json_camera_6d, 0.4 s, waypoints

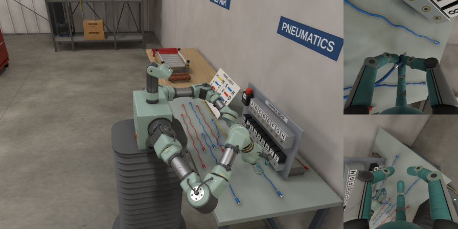R 397 228 1150, 57 62 53, -79 58 17, 31, tips 0 -24 147, 20 12 146, -20 12 146. L 438 217 1573, 42 87 25, 78 -20 -60, 9, tips 0 10 142, 13 -5 144, -13 -5 144. Base. Camera 1112, 4 -85 -52
{"right": {"position": [0.397, 0.228, 1.150], "rotation": [0.203, 0.520, -0.830, -0.794, 0.584, 0.171], "gripper": 0.031, "thumb": [0.000, -0.024, 0.147], "index": [0.020, 0.012, 0.146], "middle": [-0.020, 0.012, 0.146]}, "left": {"position": [0.438, 0.217, 1.573], "rotation": [0.468, -0.448, 0.762, 0.777, -0.202, -0.596], "gripper": 0.009, "thumb": [0.000, 0.010, 0.142], "index": [0.013, -0.005, 0.144], "middle": [-0.013, -0.005, 0.144]}, "base": [0.000, 0.000, 0.000]}

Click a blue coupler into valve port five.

{"right": {"position": [0.397, 0.228, 1.150], "rotation": [0.201, 0.522, -0.829, -0.794, 0.582, 0.174], "gripper": 0.031, "thumb": [0.000, -0.023, 0.147], "index": [0.021, 0.012, 0.146], "middle": [-0.021, 0.012, 0.146]}, "left": {"position": [0.450, 0.190, 1.613], "rotation": [0.046, -0.525, 0.850, 0.765, -0.529, -0.368], "gripper": 0.000, "thumb": [0.000, 0.009, 0.142], "index": [-0.003, -0.003, 0.136], "middle": [0.002, -0.003, 0.136]}, "base": [0.000, 0.000, 0.000]}
